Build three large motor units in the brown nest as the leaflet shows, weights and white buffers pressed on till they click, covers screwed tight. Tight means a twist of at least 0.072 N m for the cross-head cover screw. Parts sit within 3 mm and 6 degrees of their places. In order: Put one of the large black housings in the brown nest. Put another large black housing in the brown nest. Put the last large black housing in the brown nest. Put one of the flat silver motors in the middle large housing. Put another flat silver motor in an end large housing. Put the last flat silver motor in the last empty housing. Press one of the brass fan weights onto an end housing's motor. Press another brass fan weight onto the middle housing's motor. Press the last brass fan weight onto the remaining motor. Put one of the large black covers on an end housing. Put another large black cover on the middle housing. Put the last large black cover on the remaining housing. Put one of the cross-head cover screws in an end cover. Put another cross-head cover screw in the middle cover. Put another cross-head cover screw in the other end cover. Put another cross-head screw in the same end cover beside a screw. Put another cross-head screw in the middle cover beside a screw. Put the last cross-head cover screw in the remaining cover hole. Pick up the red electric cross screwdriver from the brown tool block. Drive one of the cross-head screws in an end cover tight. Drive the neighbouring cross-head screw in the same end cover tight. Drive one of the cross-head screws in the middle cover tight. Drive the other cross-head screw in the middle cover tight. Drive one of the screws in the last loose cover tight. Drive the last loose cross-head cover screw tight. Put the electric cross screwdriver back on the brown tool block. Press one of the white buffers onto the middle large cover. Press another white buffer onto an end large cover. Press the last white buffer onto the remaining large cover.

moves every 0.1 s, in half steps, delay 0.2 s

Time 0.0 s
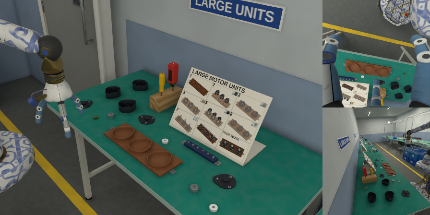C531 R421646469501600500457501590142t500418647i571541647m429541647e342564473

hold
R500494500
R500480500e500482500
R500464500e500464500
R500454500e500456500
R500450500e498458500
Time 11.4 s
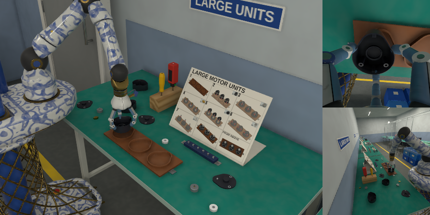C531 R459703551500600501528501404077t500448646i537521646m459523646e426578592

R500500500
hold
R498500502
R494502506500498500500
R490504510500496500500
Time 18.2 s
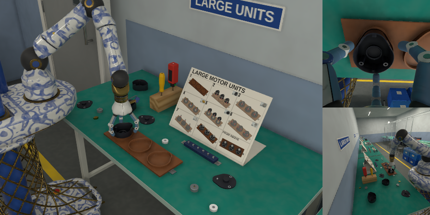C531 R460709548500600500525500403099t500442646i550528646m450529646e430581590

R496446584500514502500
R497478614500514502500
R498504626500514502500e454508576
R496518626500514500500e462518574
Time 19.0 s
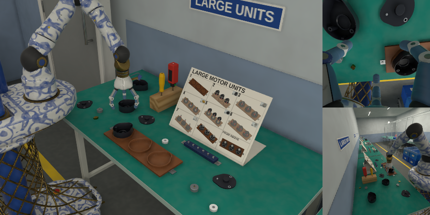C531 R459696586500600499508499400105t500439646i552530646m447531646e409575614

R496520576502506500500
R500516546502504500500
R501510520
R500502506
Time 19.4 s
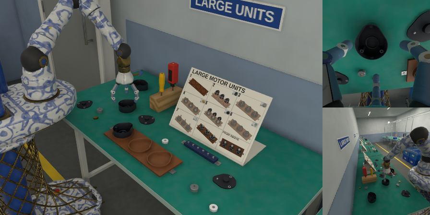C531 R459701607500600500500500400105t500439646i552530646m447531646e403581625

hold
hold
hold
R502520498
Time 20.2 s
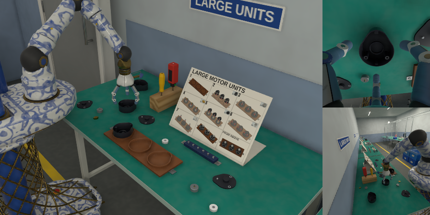C531 R459706610500600500499500400105t500439646i552530646m447531646e405585626

R500508500
hold
Rt500505500i497498500m503498500
Rt500511500i492495500m508495500
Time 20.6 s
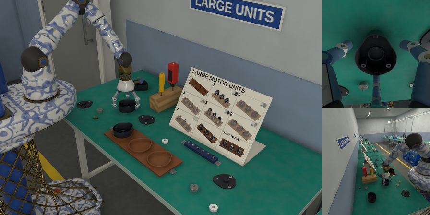C531 R459712610500600500499500400105t500439646i552530646m447531646e408588627

Rt500513500i489494500m511494500
Ri490494500m511494500
Ri495497500m505497500
Rt500492500i499500500m501499500
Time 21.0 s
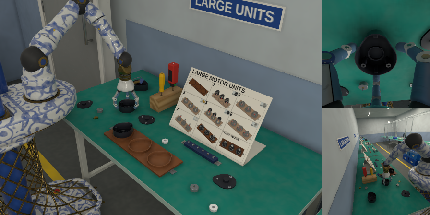C531 R459712610500600500499500400085t500450646i544525646m456526646e408588627

Rt500506499i483491497m517489497
Rt500522496i466481489m534480489
Rt500534491i458476480m543476480
Rt500533492i461478482m541478482
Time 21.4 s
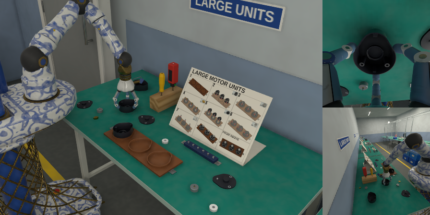C531 R459712610500600500499500400079t500448646i539522646m459523646e408588627

Rt500529494i464481485m537480485
Rt500525496i468482488m533481488
Rt500523497i470484490m531482490
Rt500521497i472485491m529483491
Rt500520497i473485492m528484492
R500496500i474486492m528485492
R500478500t500521497
R500456496500498500500i473485492
R505432476500494500500
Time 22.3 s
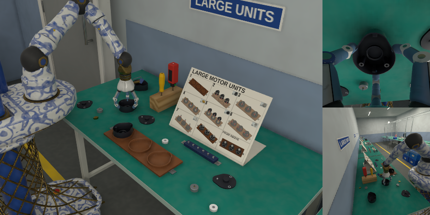C531 R459712610500600500499500400078t500449646i538521646m460522646e408588627

R512418451500492500500e481454469
R522430419500492500500
R529454393498492500500
R534476379498492502500
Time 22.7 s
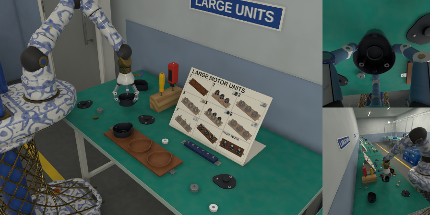C531 R460699604500600501502501400078t500449646i539521646m460522646e404580622

R534488375500494502500
R532496375500494500500
R532498375500492498500
R532498377498492500500e559518441
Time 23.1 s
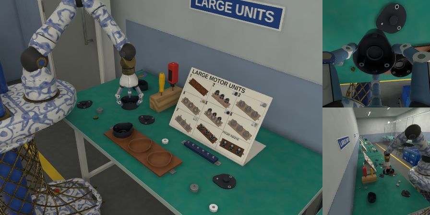C531 R467692580500600501508501400078t500449646i539521646m460522646e413576610

R532500377498494500500e557524441
R534504377498494498500e555528433
R532512377500492498500e554532426
R527530391500492498500
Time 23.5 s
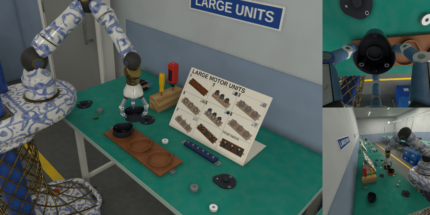C531 R472692556499600500513500401078t500449646i539521646m460522646e426580596

R524548409500492498500m527484492
R515552443
R507544476498496498500
R502526496
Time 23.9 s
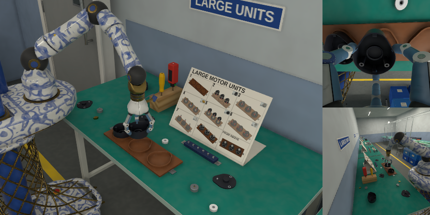C531 R479698529499600501519501402078t500449646i539521646m460522646e438588580

hold
hold
hold
hold
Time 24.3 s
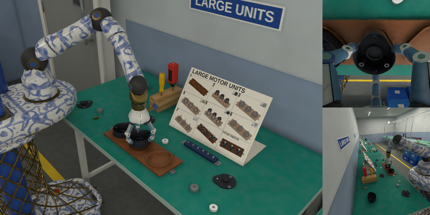C531 R480705526500600500521500402078t500449646i538521646m460522646e441592577

hold
R500502500500498500500
R502504496500494500500
R504508494500492500500
R502510496
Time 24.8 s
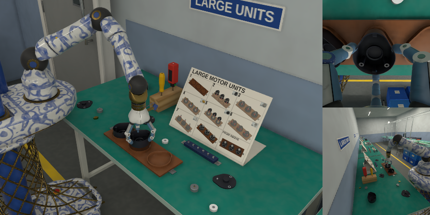C531 R480705526500600500521500402078t500449646i538521646m460522646e441592577

R500510498
R500510500
R500510500
R500510500
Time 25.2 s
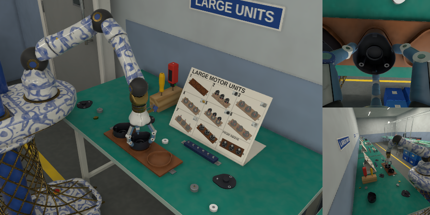C531 R480707525500600500525500403078t500449646i538521646m460522646e442594576

R500510500
R500512502i474484492m528483492
R500512502
R500508502
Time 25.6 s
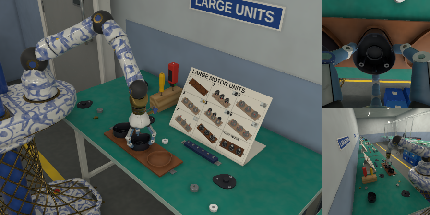C531 R480709525500600500525500403078t500449646i538521646m460522646e442595576

R500498500
hold
hold
R500500502
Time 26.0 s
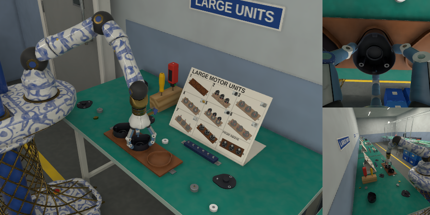C531 R480710525500600500525500403078t500449646i538521646m460522646e442595575

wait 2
Rt500512499i484490497m517490497
Rt500502500i497498500m503498500
Rt500499500i501500500m499500500
Rt500499500i501500500m499500500
Rt500498500i501500500m499500500
Rt500497500i502501500m499501500
Rt500493500i509505500m493504500
Rt500495500i510506500m491506500
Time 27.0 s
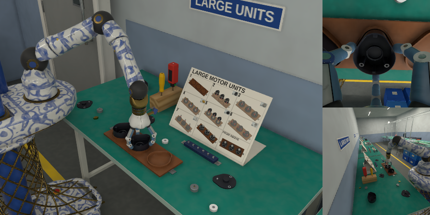C531 R480710525500600500525500403083t500447646i540523646m457524646e442595576

Rt500498500i507505500m494504500
Rt500501500m498502500
R500492500
R500474500
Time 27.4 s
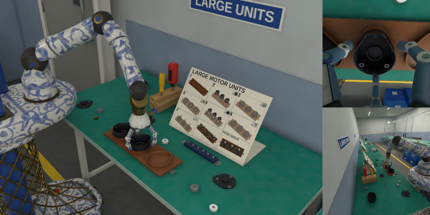C531 R480710525500600500525500403098t500441646i548527647m450528647e442595575

R500452502500498500500t500497500i503502500m498502500
R500424510500492500500
R497410530500486502500
R495418564500480502500
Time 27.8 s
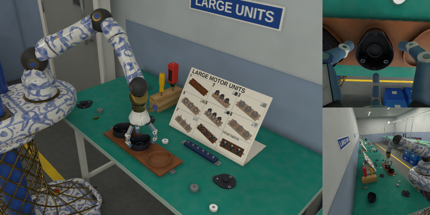C531 R481705525501600500525500403100t500442647i550529647m449529647e440592576

R496440592500478500500m499500500
R495466612500478500500i501500500
R492488620500480502500e459480566
R492502622500480502500e465492564
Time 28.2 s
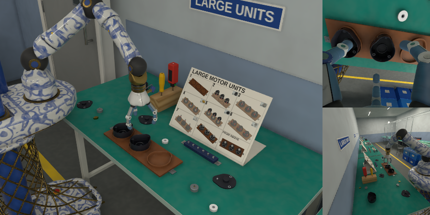C531 R480689535501600500536500407105t500439646i552530647m448530647e430580585

R492510622500482502500
R492514622502482502500
R492514622502482502500
R492514620502484500500
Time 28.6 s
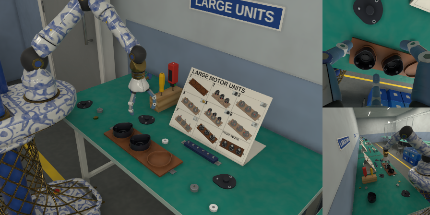C531 R479687564500600499551499414105t500439646i553530647m447530647e422577599

R492516620500484500500
R492516620500484500500
R494514620502482500500
R494514618502482500500e476522549
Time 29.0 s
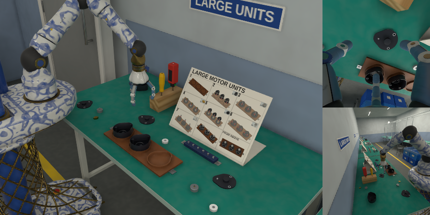C531 R477691590500600499562500421105t500439646i553530647m447530647e416578609

R492514620502482500500
R492514622500484500500
R492514620500484500500
R492516620502482500500
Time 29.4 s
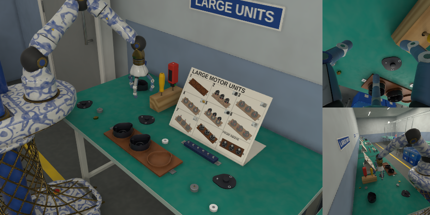C531 R476693613500600500570500429105t500439646i553530647m447530647e411583620

R492516620502482498500
R494514618502484498500
R494514618502484500500
R495514612502484500500
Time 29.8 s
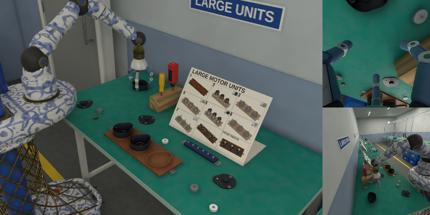C531 R475697639499600499579500438105t500439646i553530647m447530647e407591629

R493514594502486498500
R497514566502490498500
R498512538502492500500
R501506516
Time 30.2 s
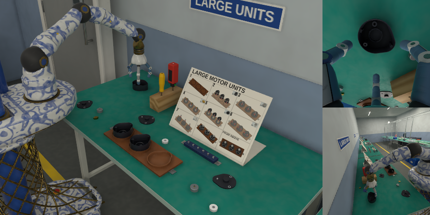C531 R473700666500600499586500449105t500439646i553530647m447530647e407602636

hold
hold
hold
hold
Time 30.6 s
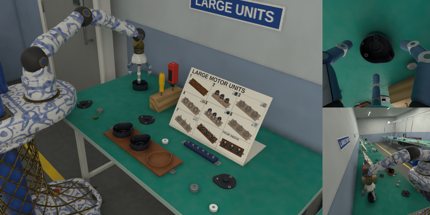C531 R473702672500600500588500452105t500439646i553530647m447530647e408605637

R500520500
R498542500e502528510
R500550500
R500544500
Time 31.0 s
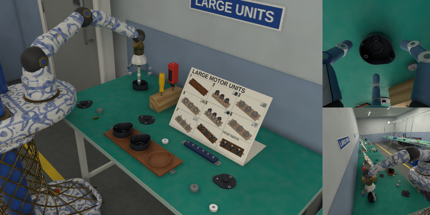C531 R473705671500600500588500452105t500439646i553530647m447530647e408606637

R500526498
R500510498
R500500500
Rt500503500i498499500m502499500
